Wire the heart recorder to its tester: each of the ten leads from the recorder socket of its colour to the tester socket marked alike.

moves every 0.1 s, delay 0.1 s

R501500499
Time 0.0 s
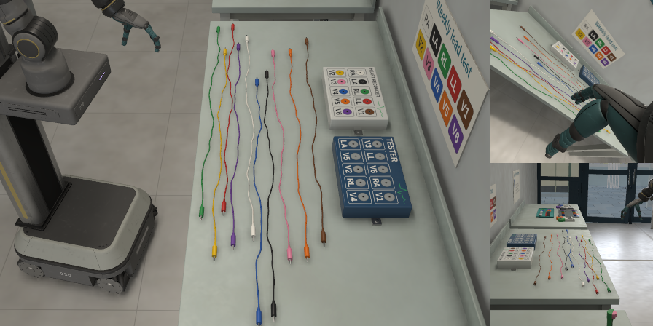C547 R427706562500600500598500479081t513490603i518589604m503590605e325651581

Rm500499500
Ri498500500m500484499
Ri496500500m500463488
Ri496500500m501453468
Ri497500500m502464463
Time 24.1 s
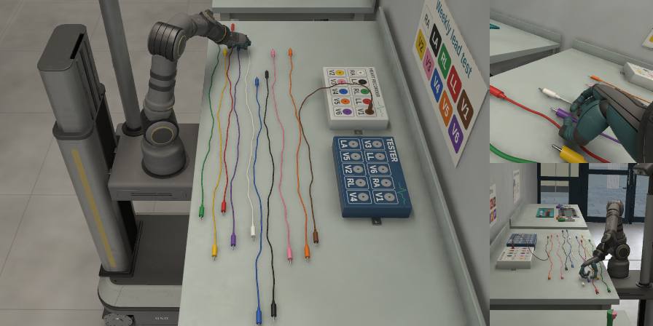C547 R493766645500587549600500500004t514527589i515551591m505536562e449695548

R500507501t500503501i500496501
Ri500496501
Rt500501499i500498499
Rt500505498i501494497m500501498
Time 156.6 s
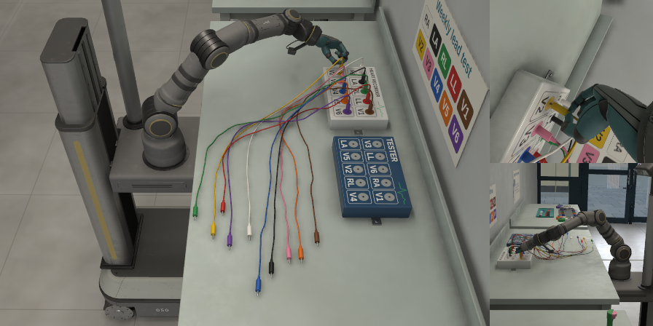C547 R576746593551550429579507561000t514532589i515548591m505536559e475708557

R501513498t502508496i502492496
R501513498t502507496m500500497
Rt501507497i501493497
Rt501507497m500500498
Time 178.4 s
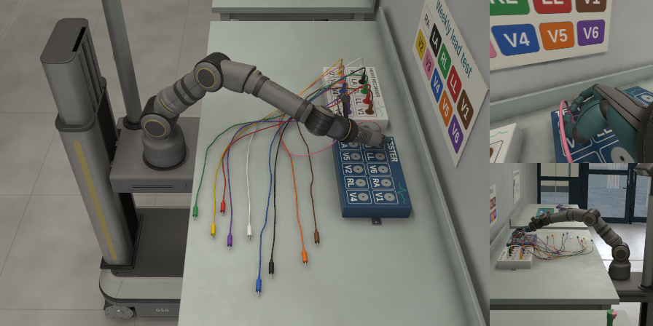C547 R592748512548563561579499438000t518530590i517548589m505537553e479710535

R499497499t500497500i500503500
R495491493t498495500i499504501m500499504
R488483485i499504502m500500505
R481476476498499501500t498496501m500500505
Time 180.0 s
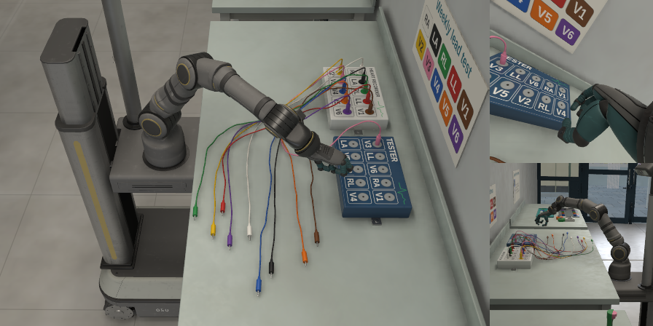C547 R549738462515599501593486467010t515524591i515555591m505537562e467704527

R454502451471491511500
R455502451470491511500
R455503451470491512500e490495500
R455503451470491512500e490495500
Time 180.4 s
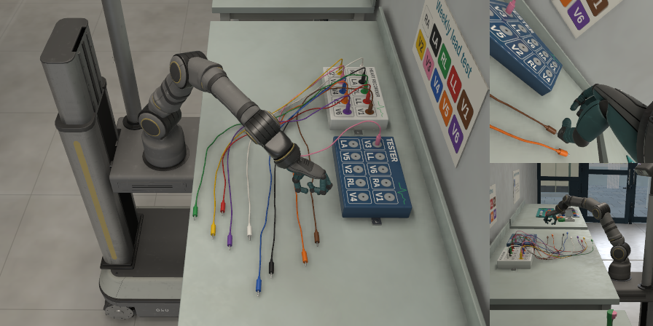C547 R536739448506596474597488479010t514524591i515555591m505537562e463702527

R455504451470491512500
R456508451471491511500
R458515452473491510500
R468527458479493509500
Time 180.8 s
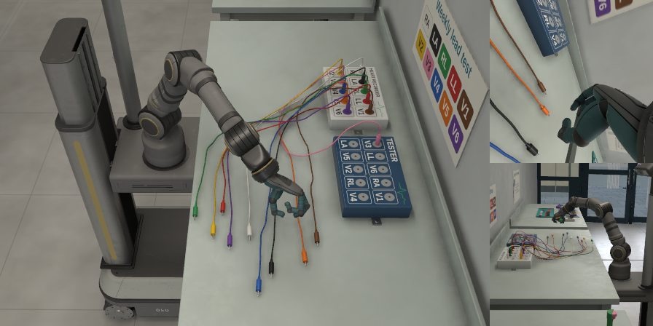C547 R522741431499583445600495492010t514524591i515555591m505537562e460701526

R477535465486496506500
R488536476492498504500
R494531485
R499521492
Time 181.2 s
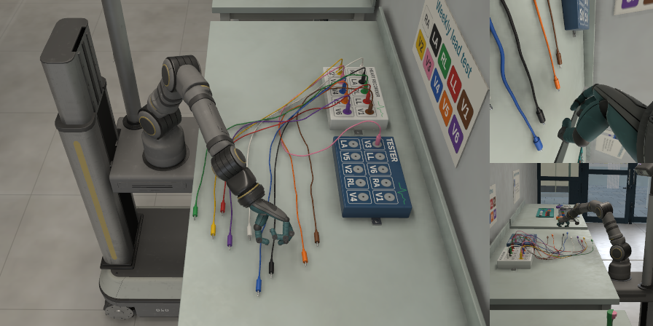C547 R516751421497575434600500496010t514524591i515555591m505537562e459702521

R500514496
hold
R501503499
hold
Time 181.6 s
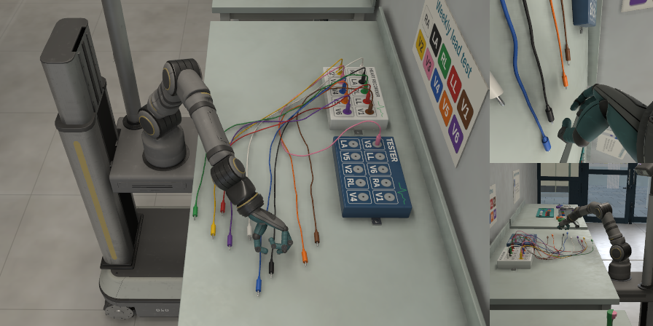C547 R516755420497575434600500496010t514524591i515555591m505537562e460703520

hold
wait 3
R500509498t500501499i500499500
R499517495t500505498i500496499m500500499
R499524494501501499500t500502500i500499500m500500501
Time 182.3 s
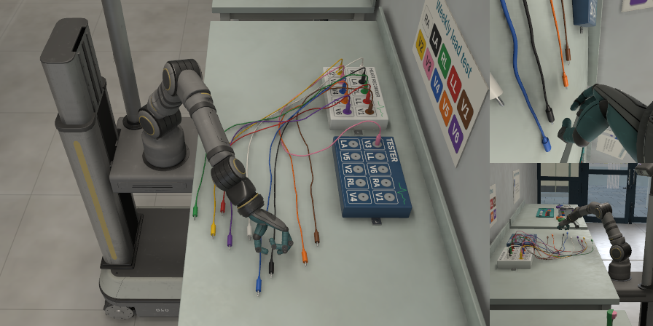C547 R516756419497575434600500496009t514524590i515555591m505537562e460704519

R499524494t501504499i501496499m500500499
R500521496t500499501i500501501m500500501
R500518497t500500499i500498500m500500499
R500512498t500499501i500499501m500500501
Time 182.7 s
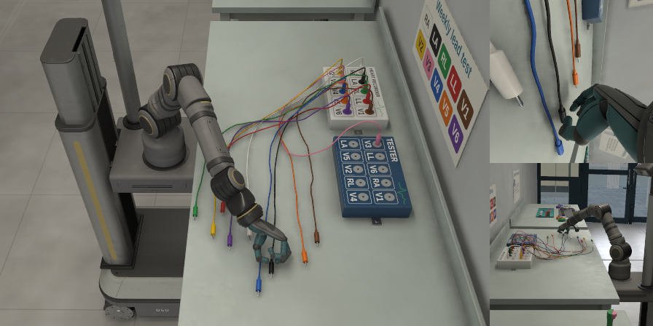C547 R516764418497576435600499495005t515527590i515553591m505536562e461705516

Rt500503500i500495500
R501502500
Rt500504500i501495500
Rt500501499i500498499
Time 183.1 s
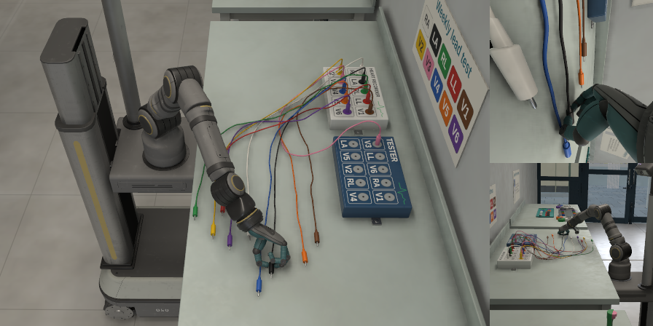C547 R516766417497576435600499495003t515528590i515550592m505536563e461706515

Rt501505498i501494497m500500498
Rt501509496i502491495m500500497
R500502500t501509496
Rm500500497
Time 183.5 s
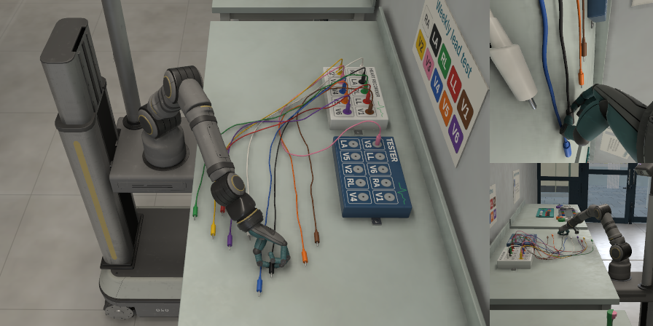C547 R516766417497576435600499495002t515529590i516549591m505536560e461706515

R500502500m500500497
R500496500
R500486500m500500497
R502474503501501500500
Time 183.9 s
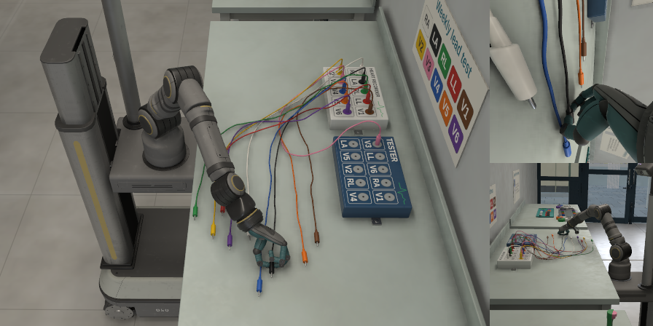C547 R516765417497576435600499495001t515529590i516549592m505536557e461706516

R505464508504501499500t501506498i501493497m500500497
R512463520509503497500t501503499i500496498
R521467535517505495500m500501498
R530474548523506492500
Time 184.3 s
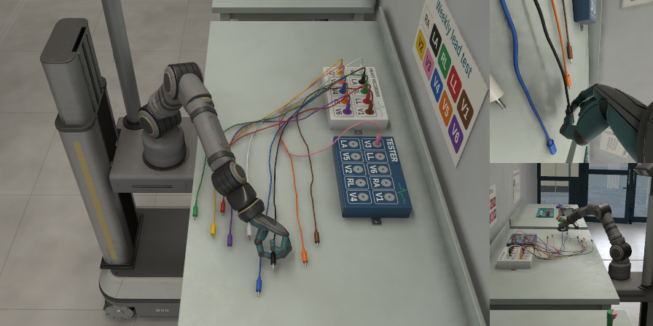C547 R518755421498579439600498493002t515529590i516549592m505537554e461704520

R535479556528508491500t500504498
R537483560530508490500
R537484561531509490500t500505498i501495498
R537485562531509490500t500506497i501494497e505497515
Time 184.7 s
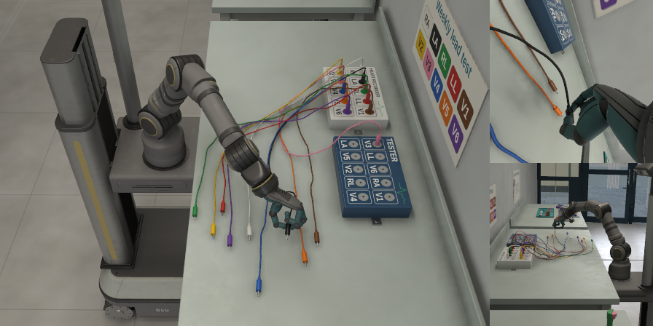C547 R528749439502594465598492484002t515529590i515549592m505537553e462702525

R537486562531509490500t500507497i501493496
R537486562531508489500i501492496
R537487561531508489500t501508496i502491495m500500499
R537487561531508489500t501509496
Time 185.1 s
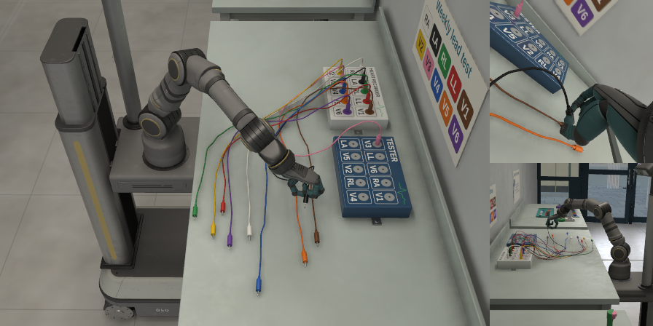C547 R540744460511599498595489471002t514529590i515549592m505537553e463701529

R537488561531508490500
R537487562530508490500
R536488561530509489500
R536490559530508489500
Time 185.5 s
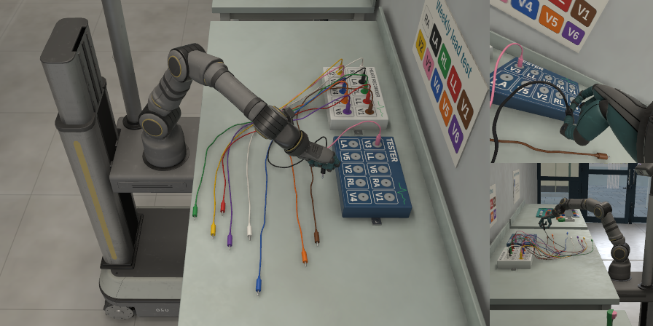C547 R552740481523593529590490458002t514529590i517549592m505537552e462700533

R534494555529508490500
R532501547526507491500
R530510537523506492500
R526517526518505494500
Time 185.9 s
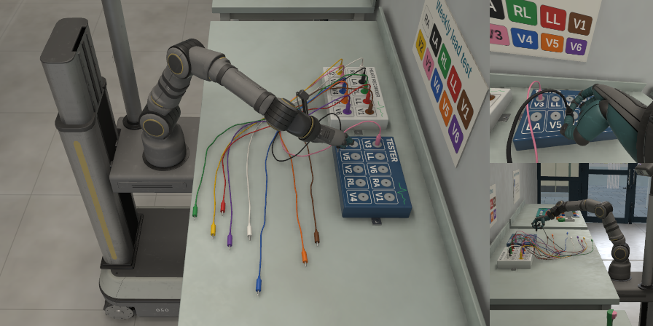C547 R564738499536576553585495448002t514529590i517549592m505537552e463700535

R521519517514504495500t501506497i499494496
R515517510510503497500t501503499i499496498
R510512505506502498500
R506507503504501498500m500500501
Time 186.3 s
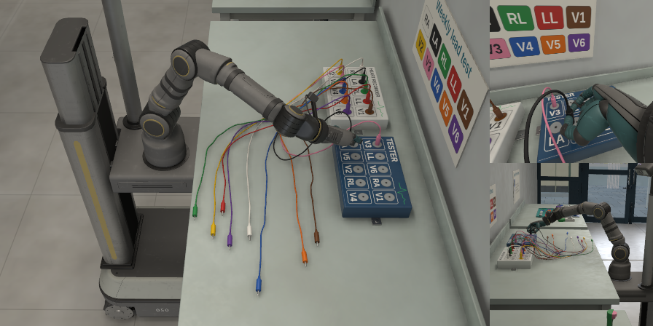C547 R571744506543565563583500444002t514529590i515549592m505537552e466701534

R503504501t501504498
hold
hold
hold
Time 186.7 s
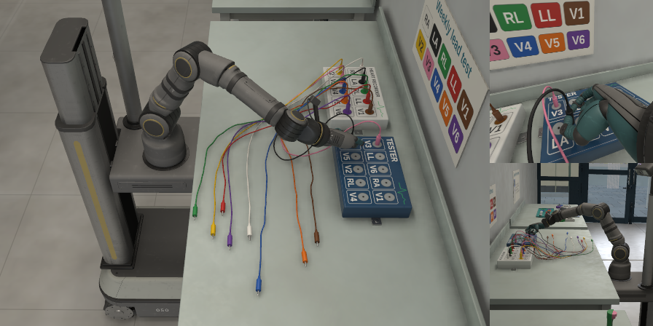C547 R572745506544563564583500444002t515529590i515549592m505537553e466701534

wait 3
R505500508500500499500
R509502515500500497500
R512503519500500496500
R511504517
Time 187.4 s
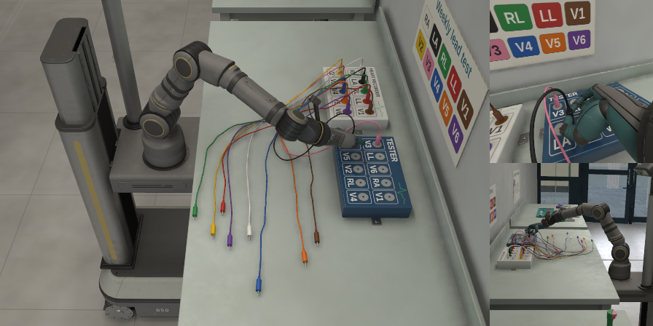C547 R573745509545562564583499444002t515529590i515549592m505537553e466701535

R507505511501500498500
R504506506
R501506502
R500505500
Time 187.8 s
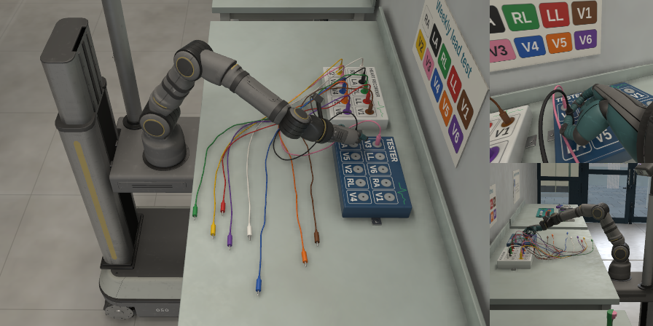C547 R575747513546561565583497444002t515529590i515549592m505537553e467702535

R500505500
R500505500
R500505500
R500505500
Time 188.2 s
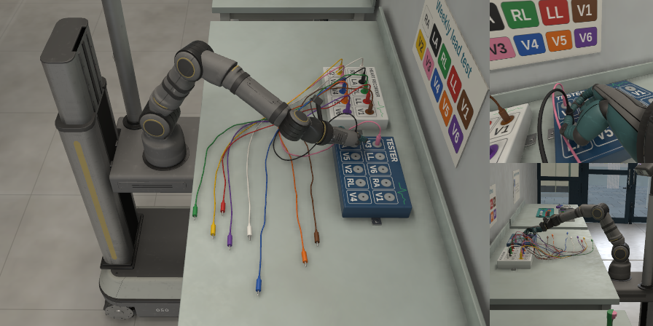C547 R575748513546561565583497444002t515529590i515549592m505537553e467702535

hold
hold
Ri501495497
Rt500506498i501494497
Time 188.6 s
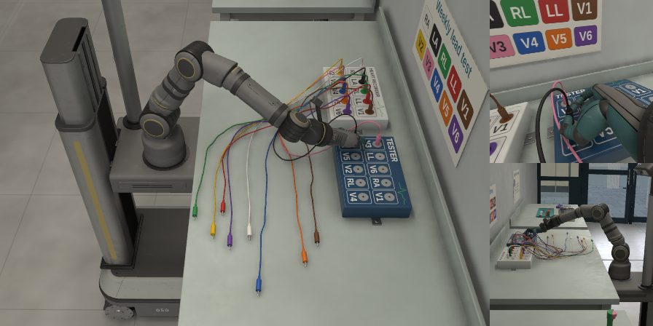C547 R575749513546561565583497444002t515529590i515549592m505537553e467702535

Rt500507497i501493496
Ri501492496m500500499
Rt501508496
Rt501509496i502491495
R501502500t501515492i503486491m500500501
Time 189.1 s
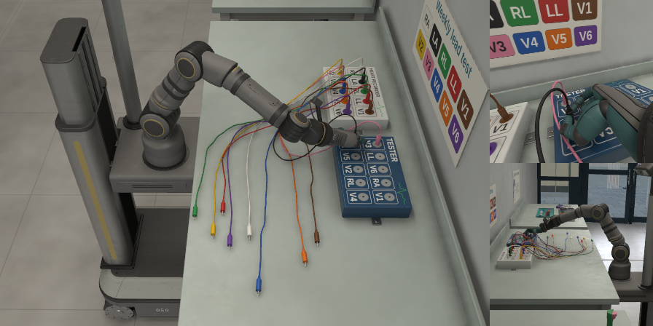C547 R575749513546561565583497444002t515529590i515549592m505537553e467702535

R501504500t503521487i505480486
R501505500i504480485
R501507500t502522486
R500506500m500500499
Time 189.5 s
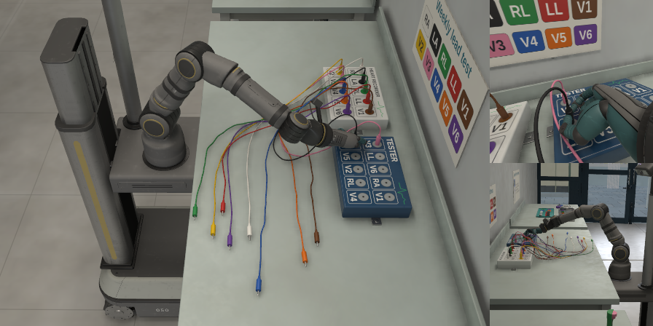C547 R575750513547560565582497444002t516529590i516549592m505538554e468702535

Ri504479485
R501503500t502520487i504481486m500501500
R501500501t500512493i501489493m500499504
R501498501500500500500t499501499i500500499m500500506
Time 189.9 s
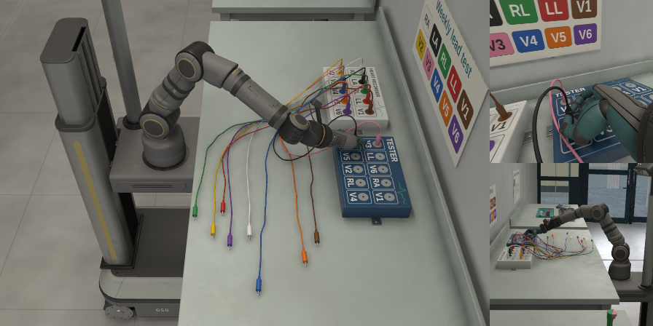C547 R575751513547561565582497444002t516529590i515549592m505537555e468702535

R501496501t499497500i500504500m500499508
R501492500
R501486499t499497500i499504500m500499503
R500486499t500504499i500496499m500500501
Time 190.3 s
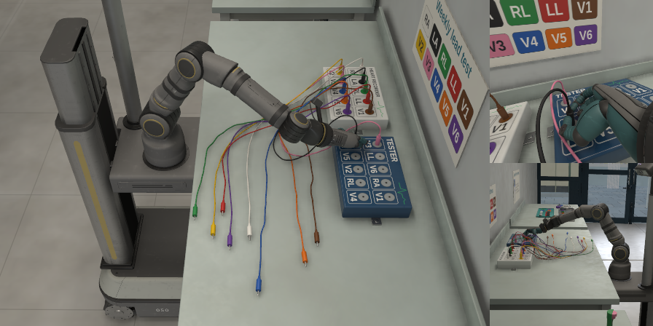C547 R576749513547561564583497444006t515526590i515553592m505536561e467702535

R500490499t501511496i502489496m500500499
Rt500502500i500498500m500500501
Rt500502499i500498499
Rt501509496i501492496m500500498
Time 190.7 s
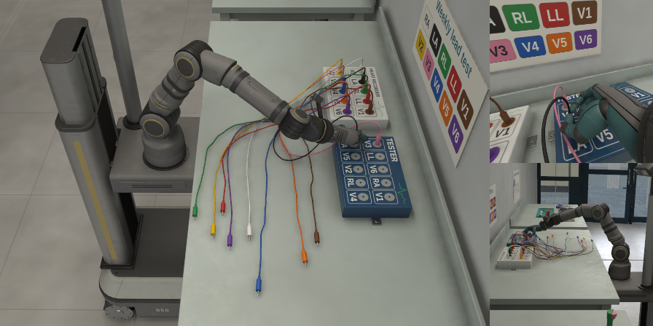C547 R576746513547561565582497444000t515531589i515549591m505536562e467702535

Rt502513493i503488493
Rt500497502i500502502m500500501
Ri499503502m500500502
R500501500t499500501i500500501
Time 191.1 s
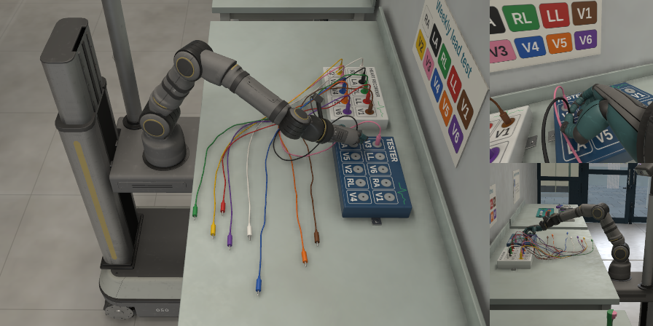C547 R576746512547561565582497444000t515530590i515549592m505536562e467702535

R500502500t500506498i501495498m500500499
R501503500t501511495i502490495m500500497
R501504500i502491495
R501506500t501507496i501493496m500500497
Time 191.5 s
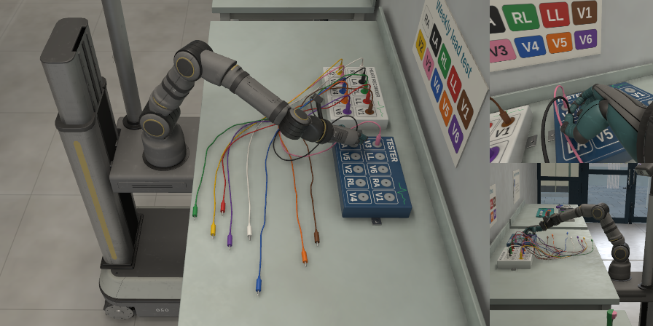C547 R576747513547560565582496444000t515532590i516547591m505536559e467702535

R501508501t500507497m500500497
R501510501t500506497i500495497
R501511501t499505498m500500497
R501512501i501496498
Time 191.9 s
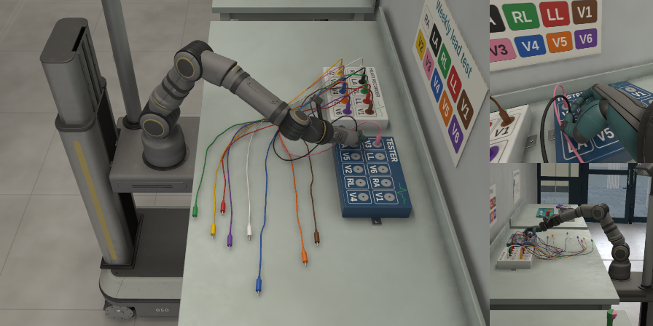C547 R576748513547560564582496444000t516532590i516547591m506536556e467702535

Rt499506498i501494498m500500498
R501509500t499507497i501493497m500501498
Rt499508496i501492496
hold
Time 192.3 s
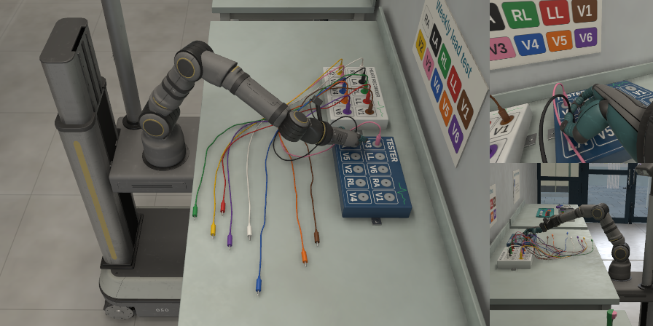C547 R576748513547560564582496444000t516532589i516547590m506537554e467702535

Rm500501499
Rt500510495i502490496
Rt500511495i502490495
hold
Rt500510495
Ri502491496
Re499501495
R501505500t499508497i500492497
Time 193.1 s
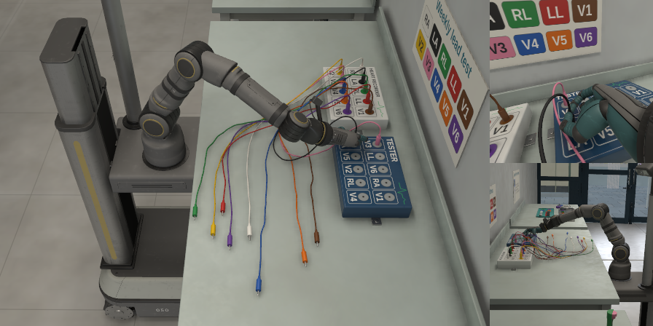C547 R576749513547560564582496444000t518533588i520546590m506538553e467702535

R501499500t497501499i496499499m500499504
R501496500t496494502i495506501m500498506
Rt498490502i498508501m500498507
R498494495t498490502i498509501m500500506
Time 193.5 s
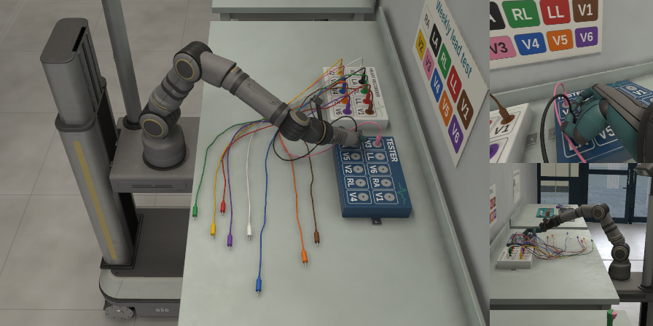C547 R576748513547561564582496444002t515529590i516551591m506536558e466702534

R493486488i499505500
R485477479499500500500t499498500
R475471471496499501500
R464471468490497503500
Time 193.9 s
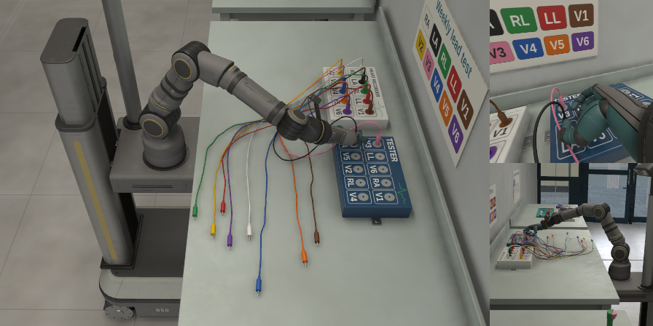C547 R572743508547561564583496444011t514523590i515556591m506537562e464701534

R453478468482495507500i500499500
R445486471475493509500
R441493475470492511500t501500500
R441497478468491511500
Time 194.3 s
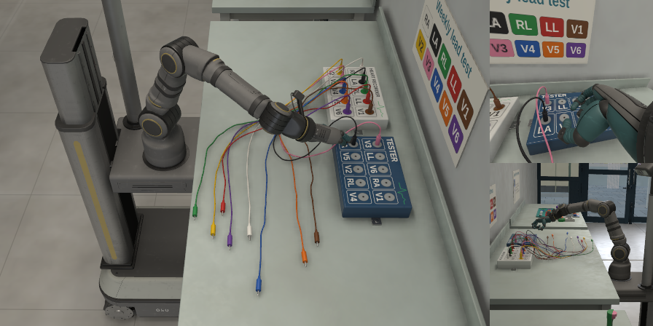C547 R553737497536581547587489452010t514523590i515555591m506537562e455697535

R441499479467491512500
R442501480467491512500
R442501480467491512500
R442502481467491512500
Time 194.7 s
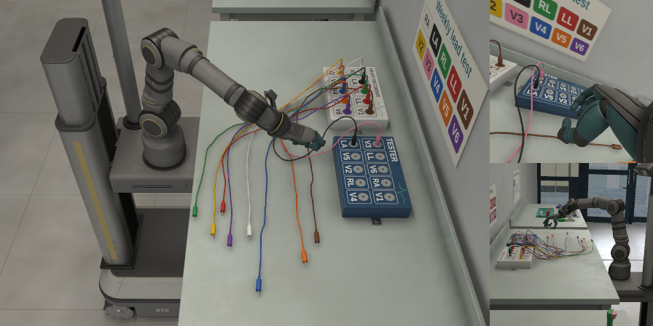C547 R534738489522596517593485466010t515523590i515555591m506537562e442694539

R441502481467491512500
R441502481467491512500
R441502481467491512500
R442503481468491512500
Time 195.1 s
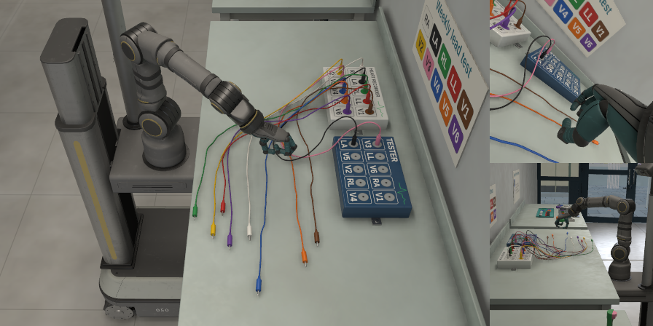C547 R514739482510598482597486480010t515523590i515555591m506537562e428693544

R442503481468491512500
R442505480468492512500
R442509479468492512500
R447517478470493511500
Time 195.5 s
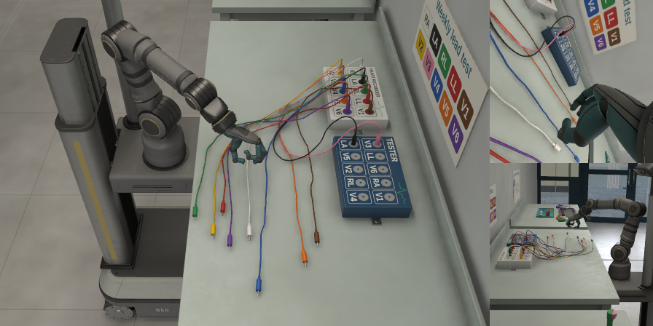C547 R497740475503588453599493492010t515523590i515555591m506537562e414697551

R458529477476494509500
R472537479484496506500
R485537483
R495530488
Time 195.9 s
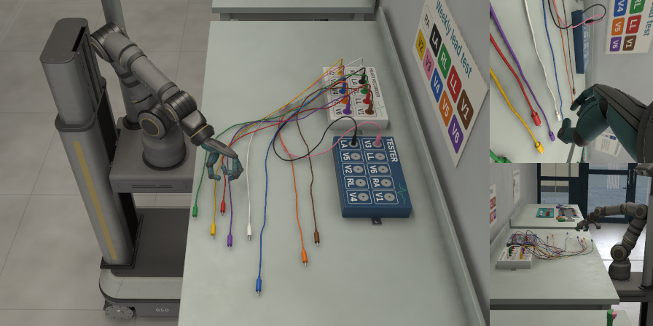C547 R486749467500576435600499499010t515523590i515555591m506537562e408700553

R499520493
R501513496
hold
R501503499
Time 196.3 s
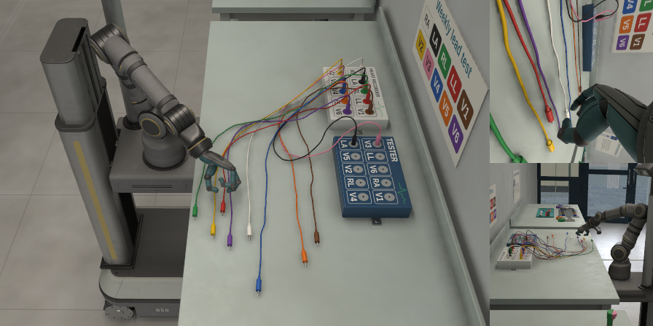C547 R485755466500575434600499499010t515523590i515555591m506537562e409699551

hold
hold
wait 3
R501509497500500501500t500501500
R501517494t500504499i500497499m500500499
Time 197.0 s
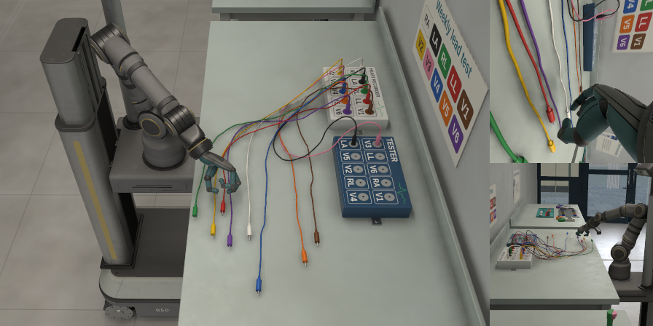C547 R485755465499575434600500499010t515523590i515555591m506537562e409699551

R501523492t500501500i500499500m500500501
R501524492t500504499i501496499m500500499
R501521494t500500501i500500501m500500501
R500518496t500501500i500498500m499500500
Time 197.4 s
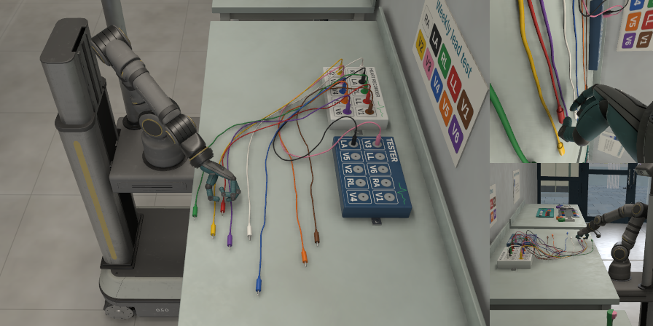C547 R486764463499575434600500499006t515526590i515552591m506537562e411698546

R500512498t500500501i500499501m500500501
R500507499t500503500i500495500
Rt500503500
Rt500504500i501495500
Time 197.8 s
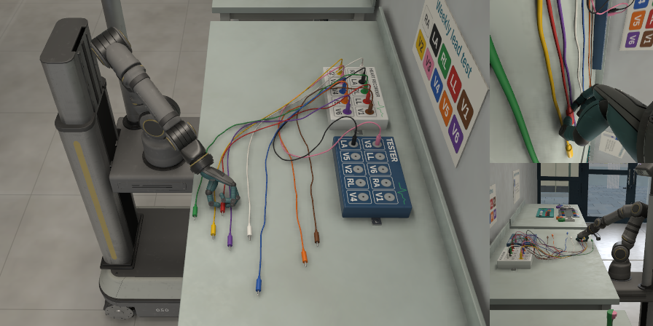C547 R485766463499575434600500499003t514528590i515550592m506537562e411698545

Rt500501499i500498499
Rt501505497i501495497m500500498
Rt501508495i502491495m500500497
Rt501509496
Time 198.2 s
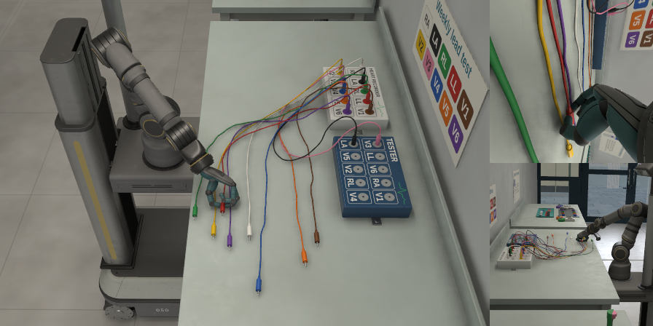C547 R485766462499575434600500498002t515528590i515549591m506537561e411698545

Rm500500497
Rm500500497
hold
Rm500500497
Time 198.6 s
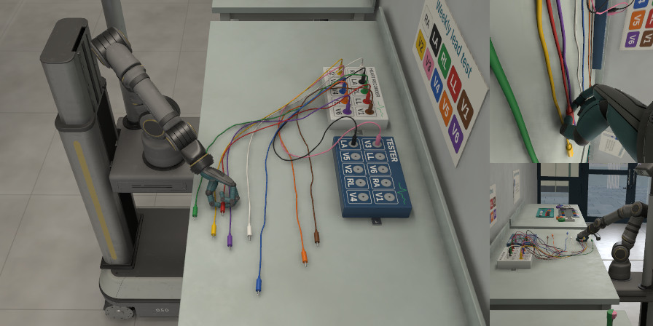C547 R485766462499575434600500498002t515529590i516549591m506537557e411698545

R501496500
R501485500
R505472501502501500500i501490495m500500498
R511463503504502498500t501506498i501493497m500500498
